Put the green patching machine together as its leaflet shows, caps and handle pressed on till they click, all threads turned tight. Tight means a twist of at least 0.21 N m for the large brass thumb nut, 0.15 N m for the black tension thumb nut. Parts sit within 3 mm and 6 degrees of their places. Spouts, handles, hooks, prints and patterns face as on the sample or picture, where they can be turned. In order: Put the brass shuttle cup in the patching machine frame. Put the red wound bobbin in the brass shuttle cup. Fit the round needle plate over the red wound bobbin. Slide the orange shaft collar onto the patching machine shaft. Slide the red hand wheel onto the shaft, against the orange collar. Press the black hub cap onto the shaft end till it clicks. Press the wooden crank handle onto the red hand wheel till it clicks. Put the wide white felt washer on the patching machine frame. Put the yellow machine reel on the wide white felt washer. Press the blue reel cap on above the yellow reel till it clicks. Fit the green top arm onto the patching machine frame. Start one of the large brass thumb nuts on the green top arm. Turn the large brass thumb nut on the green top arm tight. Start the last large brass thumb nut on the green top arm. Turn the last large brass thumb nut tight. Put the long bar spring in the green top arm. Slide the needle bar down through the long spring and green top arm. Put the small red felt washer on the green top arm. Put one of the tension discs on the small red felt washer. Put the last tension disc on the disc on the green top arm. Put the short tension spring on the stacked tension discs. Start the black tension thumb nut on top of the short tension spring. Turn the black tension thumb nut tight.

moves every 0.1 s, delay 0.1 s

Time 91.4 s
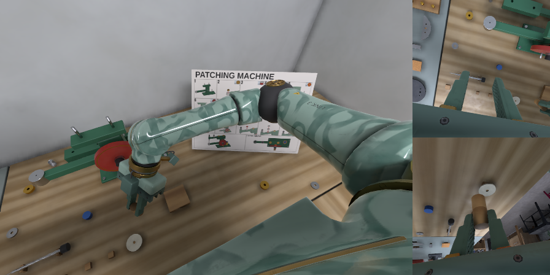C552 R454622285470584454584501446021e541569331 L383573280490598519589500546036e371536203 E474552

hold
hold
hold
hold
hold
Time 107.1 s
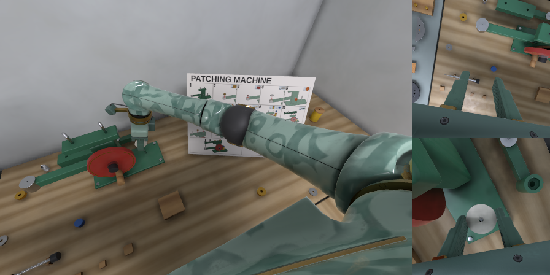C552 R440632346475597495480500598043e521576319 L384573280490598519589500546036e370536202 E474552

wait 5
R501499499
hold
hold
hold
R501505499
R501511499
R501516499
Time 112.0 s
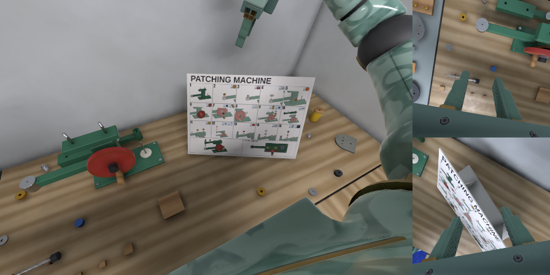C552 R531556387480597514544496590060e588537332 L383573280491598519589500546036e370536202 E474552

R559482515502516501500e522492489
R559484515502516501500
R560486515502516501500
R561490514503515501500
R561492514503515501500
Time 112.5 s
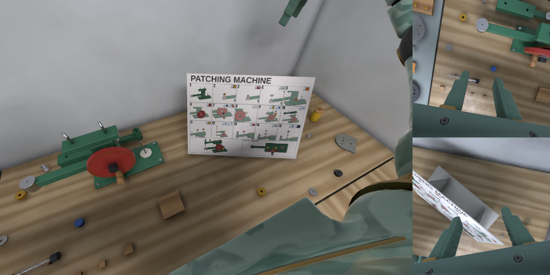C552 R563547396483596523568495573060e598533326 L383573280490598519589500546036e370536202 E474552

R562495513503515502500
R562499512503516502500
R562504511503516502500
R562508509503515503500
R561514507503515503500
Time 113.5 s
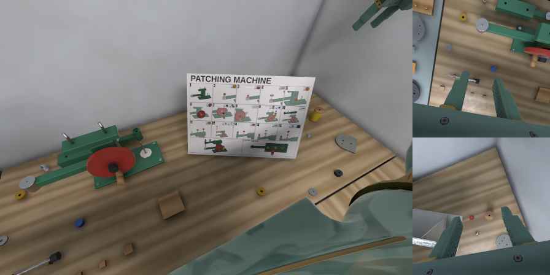C552 R625561405488592538596501527060e608535319 L384573280491598519589500546036e370536202 E474552

R530552490502506501500
R521555488
R512557487
R505559486
R497559486
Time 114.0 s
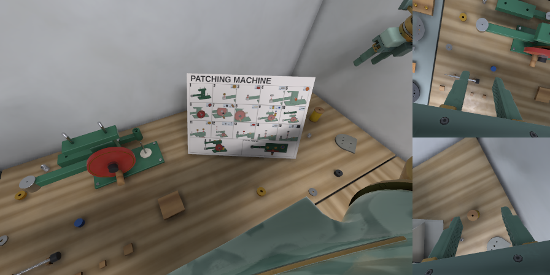C552 R637590400490591541598502520060e618544308 L384573280491598519589500546036e370536202 E474552

R491559487501500500500
R485559489
R481555493
R478548499
R478538504
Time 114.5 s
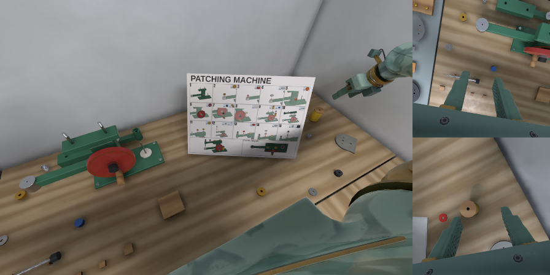C552 R630621394490590541598502520060e620549305 L383573280490598519589500546036e370536202 E474552

R482526507
R487515509
R492507506
hold
R500499500
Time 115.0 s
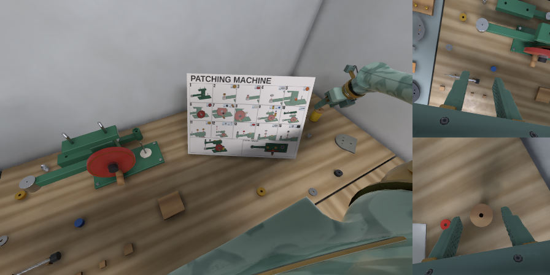C552 R623631397490590541598502520060e616555308 L384573280490598519589500546036e370536202 E474552

hold
R500500501
R499504503e495501505
R499508504
R499512504
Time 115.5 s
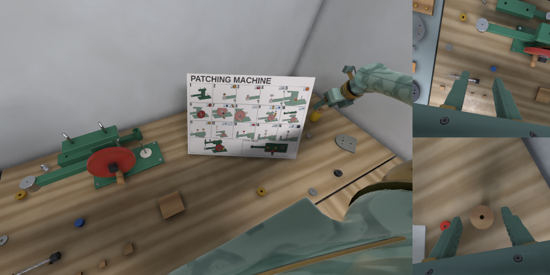C552 R623633399490590542598502520060e614556310 L383573280490598519589500546036e370536202 E474552

R500516502499499499500
R500516500
R500513500
R500509500
R500506500
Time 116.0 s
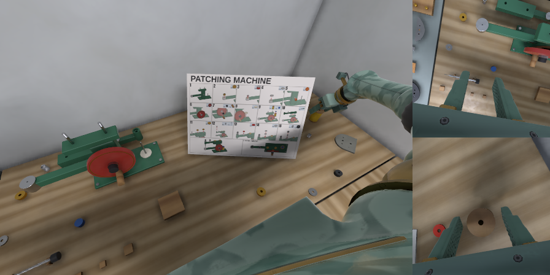C552 R623640399490591541598501521060e610562313 L383573280490598519589500546036e370536202 E474552

R500504499
hold
hold
R501499500500500500460
R500499500500500500460
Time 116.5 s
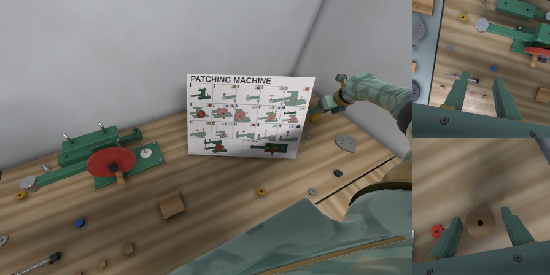C552 R623642399490591541598501521046e609563313 L383573280490598519589500546036e370536202 E474552

R500499500500500500460
R500500500500500500490
R500500500500500500490
R500500500500500500490
hold
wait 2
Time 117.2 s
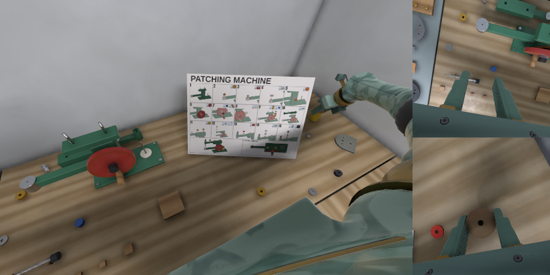C552 R623642399490591541598501521038e609563313 L383573280490598519589500546036e370536202 E474552

hold
R501488501
R504476503
R511462506
R515452509
R515444507
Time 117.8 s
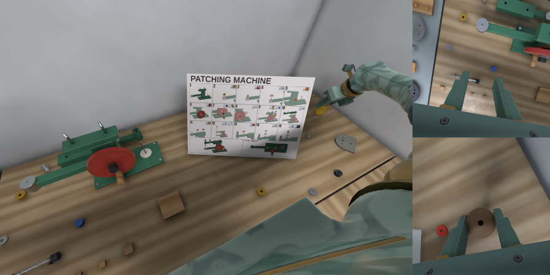C552 R626627402490591541598501521038e611556313 L383573280490598519589500546036e370536202 E474552

R512439503
R508437499
R504436497
R499437496500499500500
R494437495499497500500
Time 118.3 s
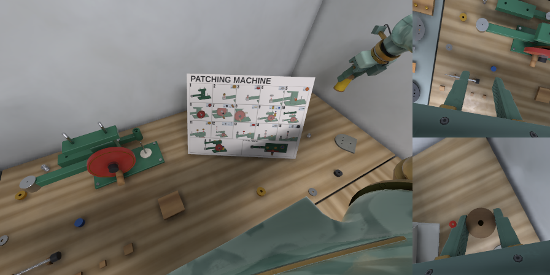C552 R630594402490591541598501522038e617544309 L383573280490598519589500546036e370536202 E474552

R489439494498493499500
R484439493497489498500
R477441492497485498500
R470444491496482498500
R463448490496480497500e486486516
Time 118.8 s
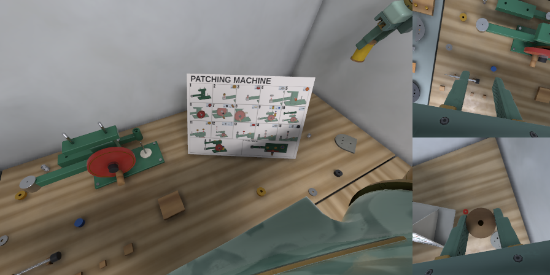C552 R621562398485593534591499542038e614538313 L383573280490598519589500546036e370536202 E474552

R457453490496480497500e486484516
R450460489496480498500
R444467488496480499500
R439476487497479499500
R436483486497479500500
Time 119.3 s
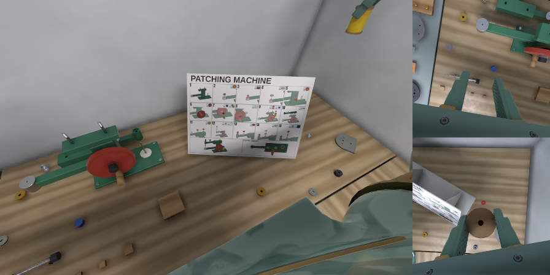C552 R596542391481595523570497571038e608531318 L384573280490598519589500546036e370536202 E474552

R434491485497479501500e492491506 Le500500501
R433498484497479501500e493491504
R434504482497479502500
R435508481497479502500
R436512481497479502500
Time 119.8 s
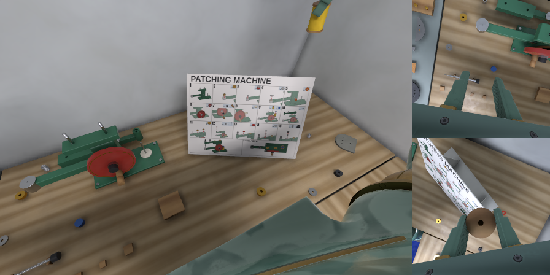C552 R563541382474596511540500592038e604529322 L383573280490598519589500546036e370536202 E474552

R435515481498479503500
R436517480498479503500
R438519479498479503500
R439522478499479504500
R439524477499479505500
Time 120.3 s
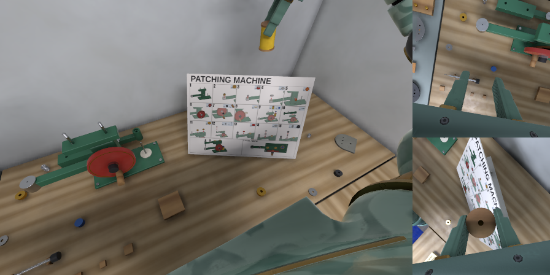C552 R531550371469595499504503600038e595534328 L383573280490598519589500546036e370536202 E474552

R441526478499480505500
R442527478499480505500
R442529477499480506500e467527513
R443530477500481506500
R445532477500484506500
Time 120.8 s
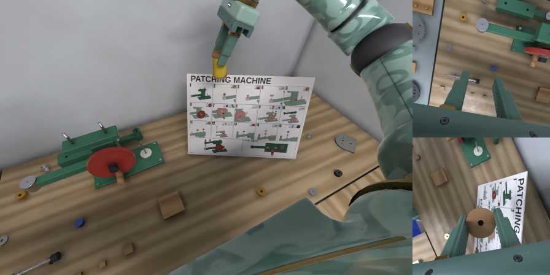C552 R501565359464592486468502595038e579545335 L384573280490598519589500546036e370536202 E474552

R447531478500487505500
R448533479500491504500
R448535481500495503500
R449537482
R450539483500499501500
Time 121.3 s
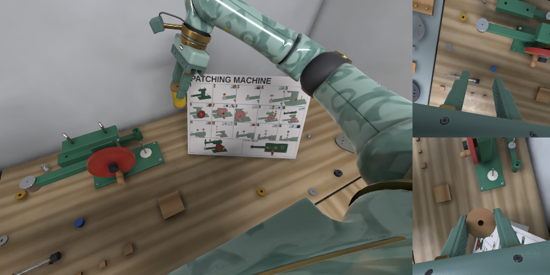C552 R474582349462590480455500589038e560558336 L384573280490598519589500546036e370536202 E474552

R451541485e458529491
R452542487e456530486
R454544490e457526484
R457544494
R463542499
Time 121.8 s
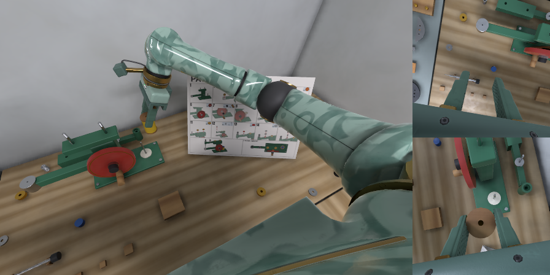C552 R450604343462590479454501589038e538571329 L383573280490598519589500546036e370536202 E474552

R470536503
R480528505
R487520505
R493511503501501500500
hold
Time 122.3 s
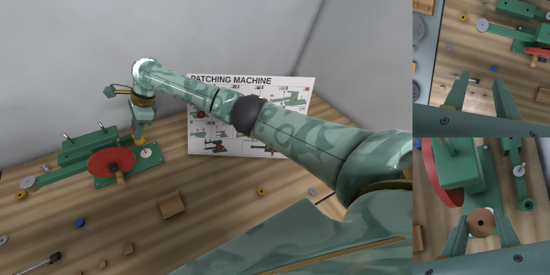C552 R440618345461590480455500589038e526573323 L384573280490598519589500546036e370536202 E474552

hold
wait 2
R500500500501500500500
R500502501
R500503501501500501500
R500504500
